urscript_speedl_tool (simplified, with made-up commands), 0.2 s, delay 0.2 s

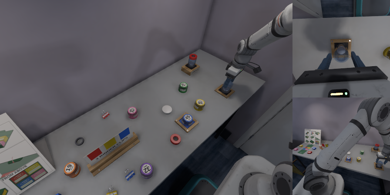R 457 595 618, 0 100 0, -74 0 -67, 63. Camera 666, -2 75 66, 100 3 0

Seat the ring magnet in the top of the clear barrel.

speedl(in_tool([-0.071, 0.186, -0.062, 0.00, 0.00, 0.00]), a=5)
rq_move(104)
